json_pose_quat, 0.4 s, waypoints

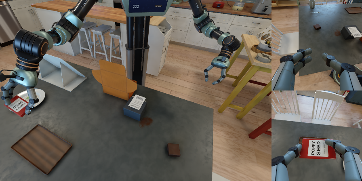R 573 -624 1090, 36 -48 -80, -56 -80 22, 72, tips 0 -48 146, 12 29 145, -12 53 146. L 502 296 1009, 46 -54 -71, -77 -64 -1, 25, tips 0 21 145, 12 -20 147, -12 -20 147. Base. Camera 963 -272 1469, -70 18 -69, 22 98 3
{"right": {"position": [0.573, -0.624, 1.090], "rotation": [0.190, 0.914, -0.255, 0.252], "gripper": 0.072, "thumb": [0.000, -0.048, 0.146], "index": [0.012, 0.029, 0.145], "middle": [-0.012, 0.053, 0.146]}, "left": {"position": [0.502, 0.296, 1.009], "rotation": [0.159, 0.837, -0.392, 0.348], "gripper": 0.025, "thumb": [0.000, 0.021, 0.145], "index": [0.012, -0.020, 0.147], "middle": [-0.012, -0.020, 0.147]}, "base": [0.000, 0.000, 0.000]}

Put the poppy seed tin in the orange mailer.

{"right": {"position": [0.570, -0.620, 1.094], "rotation": [0.192, 0.913, -0.255, 0.254], "gripper": 0.057, "thumb": [0.000, -0.033, 0.145], "middle": [-0.012, 0.031, 0.145]}, "left": {"position": [0.500, 0.300, 1.009], "rotation": [0.156, 0.838, -0.389, 0.349], "gripper": 0.024, "thumb": [0.000, 0.022, 0.145]}, "base": [-0.022, 0.087, -0.192]}
